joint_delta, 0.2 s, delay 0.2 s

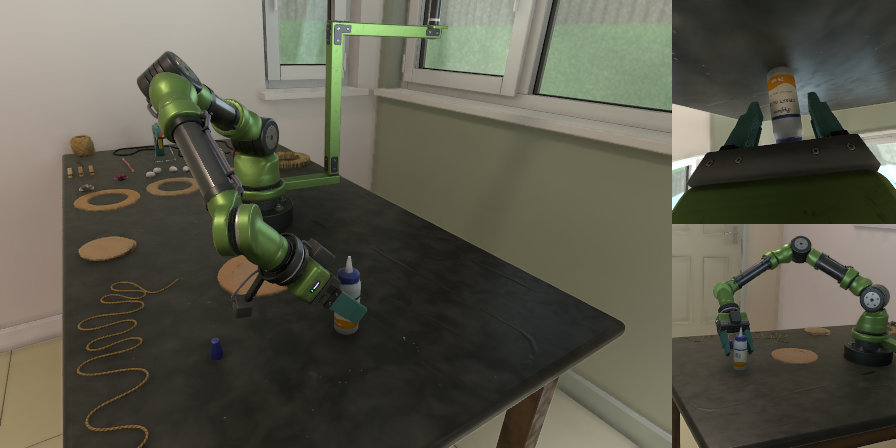R joints 47 60 47 81 -19 77 -131, 468 -6 58, -6 70 -71, -100 -9 0, 64. Camera 924 -256 424, -81 42 -42, 45 89 3

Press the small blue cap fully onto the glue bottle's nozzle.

R516411468460418591476500
